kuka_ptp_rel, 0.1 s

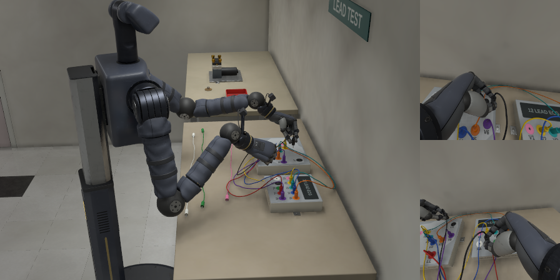R joints 1 13 -7 131 4 -79 66, 505 -187 170, 40 49 -77, 78 -63 0, 2, tips 14 35 124, 16 59 126, 7 45 66, -10 42 59, -22 40 53. L joints 46 6 -40 70 34 -52 53, 683 -54 148, 2 -64 -77, -100 -6 2, 2, tips 14 -33 125, 16 -56 126, 6 -44 67, -10 -41 59, -22 -41 54. Torso joints 750. Base. Camera -218 -1632 1008, 29 85 -43, 94 -34 -2

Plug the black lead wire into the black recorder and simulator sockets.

R: PTP_REL {A1 0.81, A2 0.16, A3 -1.99, A4 -1.03, A5 -3.51, A6 -0.56, A7 3.89}
R: GRIP(0.5)
L: PTP_REL {A1 0.35, A2 -1.49, A3 -0.04, A4 -4.54, A5 0.18, A6 2.97, A7 -0.89}
L: GRIP(0.1)
L: SET_thumb({thumb_x 1.0, thumb_y -3.8, thumb_z -2.0})
L: SET_index({index_x 0.9, index_y 2.4, index_z -1.2})
L: SET_middle({middle_x 0.1, middle_y 0.0, middle_z -1.6})
L: SET_ring({ring_x -1.0, ring_y 0.0, ring_z -1.0})
SET_torso({t1 0.8})
